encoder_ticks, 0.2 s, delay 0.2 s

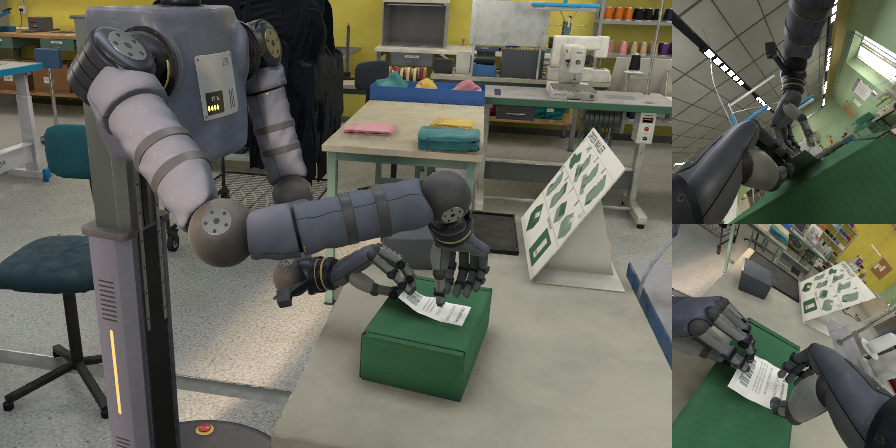R joints 50 20 -41 71 73 -81 -52, 587 -87 125, -4 0 -100, 14 99 0, 30, tips 15 25 124, 21 69 126, 4 69 125, -13 70 122, -27 72 109. L joints 16 3 -69 79 87 69 -76, 516 -71 110, 93 0 -38, -38 0 -93, 0, tips 15 -39 124, 21 -50 125, 4 -50 125, -12 -47 122, -28 -49 110. Torso joints 760. Base. Camera 769 -1064 591, -34 88 -34, 93 37 2
2611,2277,1587,2857,2881,1126,1457,30,15,25,124,21,69,126,4,69,125,-13,70,122,-27,72,109,2232,2077,1260,2945,3039,2838,1184,0,15,-39,124,21,-50,125,4,-50,125,-12,-47,122,-28,-49,110,760,0,0,2048

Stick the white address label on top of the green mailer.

2603,2236,1575,2777,2878,1150,1425,30,15,24,124,21,69,126,4,69,125,-13,70,122,-27,71,109,2232,2079,1263,2950,3042,2835,1179,0,16,-43,123,21,-48,125,4,-49,125,-12,-47,122,-28,-49,110,760,0,0,2048
